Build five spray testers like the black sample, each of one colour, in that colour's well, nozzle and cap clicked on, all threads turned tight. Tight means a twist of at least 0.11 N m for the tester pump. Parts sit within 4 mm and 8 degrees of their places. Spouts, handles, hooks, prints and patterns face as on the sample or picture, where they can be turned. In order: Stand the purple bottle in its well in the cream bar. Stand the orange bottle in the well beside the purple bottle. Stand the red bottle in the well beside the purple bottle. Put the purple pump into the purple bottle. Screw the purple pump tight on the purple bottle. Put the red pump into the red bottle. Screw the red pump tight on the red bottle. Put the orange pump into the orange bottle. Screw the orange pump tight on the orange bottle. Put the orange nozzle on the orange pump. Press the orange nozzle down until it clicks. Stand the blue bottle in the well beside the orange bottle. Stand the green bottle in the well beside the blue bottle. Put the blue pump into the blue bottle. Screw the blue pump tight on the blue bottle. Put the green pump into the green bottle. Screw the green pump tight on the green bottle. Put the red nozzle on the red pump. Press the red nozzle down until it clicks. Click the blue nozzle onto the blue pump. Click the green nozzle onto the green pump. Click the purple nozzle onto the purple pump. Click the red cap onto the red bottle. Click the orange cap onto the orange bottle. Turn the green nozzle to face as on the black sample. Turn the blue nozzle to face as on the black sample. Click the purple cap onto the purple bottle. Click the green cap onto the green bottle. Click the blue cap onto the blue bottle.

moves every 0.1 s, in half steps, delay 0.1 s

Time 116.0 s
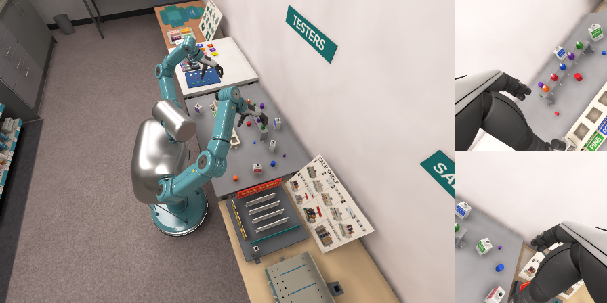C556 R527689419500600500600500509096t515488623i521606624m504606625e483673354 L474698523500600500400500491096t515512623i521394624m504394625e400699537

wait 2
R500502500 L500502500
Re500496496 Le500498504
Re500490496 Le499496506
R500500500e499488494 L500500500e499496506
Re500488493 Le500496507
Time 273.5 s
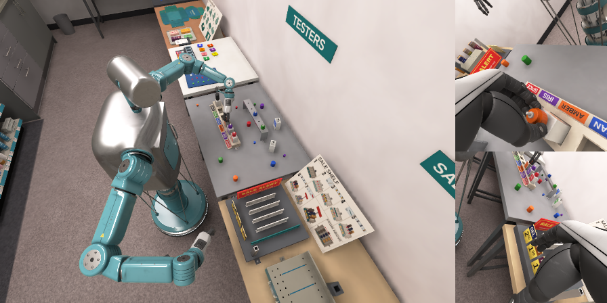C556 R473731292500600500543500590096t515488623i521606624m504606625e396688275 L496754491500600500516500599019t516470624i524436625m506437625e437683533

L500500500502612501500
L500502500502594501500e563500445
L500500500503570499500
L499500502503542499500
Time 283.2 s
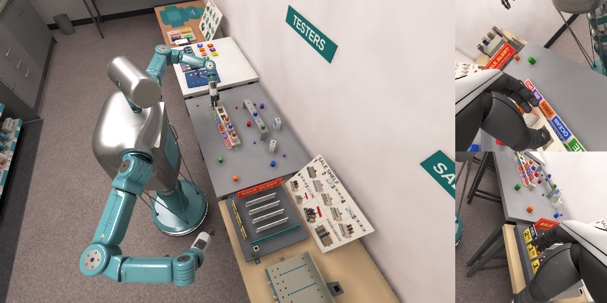C556 R473731292500600500543500590096t515488623i521606624m504606625e396688275 L473739513501600498473502596038t515479624i524427625m506427625e401674543

L428514570497436501500e382488478
L429518569498436499500e392490470
L430526567498436499500e404490465
L431534565500436500500
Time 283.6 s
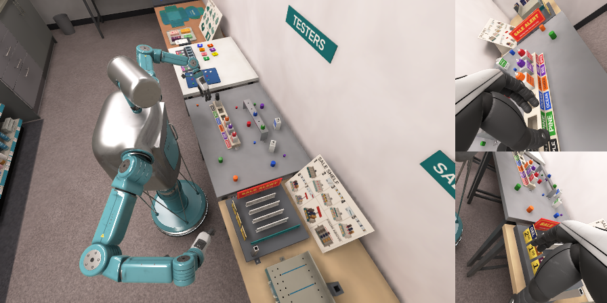C556 R473731292500600500543500590096t515488623i521606624m504606625e396688275 L458742528503600497431504573038t515479624i524427625m507427625e376672539

L437544562500436500500
L444556555499438497500
L457564542499442497500
L470564529501450498500
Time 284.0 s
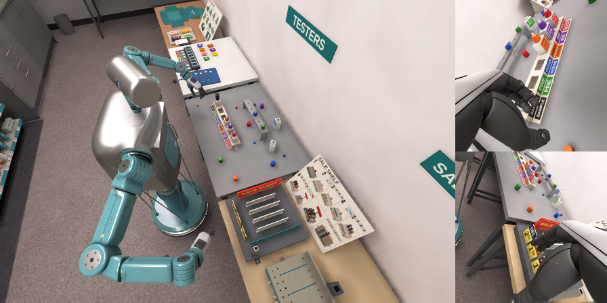C556 R473731292500600500543500590096t515488623i521606624m504606625e396688275 L444751541505600498406505533038t515479624i524427625m507427625e361670532

L484552514500462500500
L494538506500474500500
L499520502
L500508500503496499500
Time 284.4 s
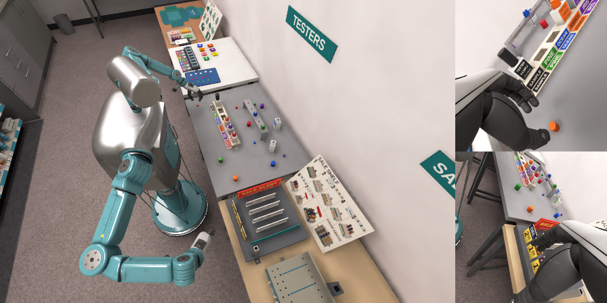C556 R473731292500600500543500590096t515488623i521606624m504606625e396688275 L440762545506600499400506504038t515479624i524427625m507427625e361670532

hold
L500500500500500500500
hold
hold
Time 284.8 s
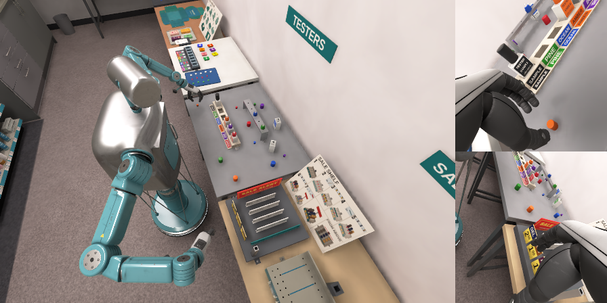C556 R473731292500600500543500590096t515488623i521606624m504606625e396688275 L440763545506600500400506502038t515479624i524427625m507427625e362670532

L501510498t500498500i500502500m500502500
L502522497t500492500i500507500m500507500
L502532497t500489500i500511500m500511500
L501534498t500489500i500511500m500511500
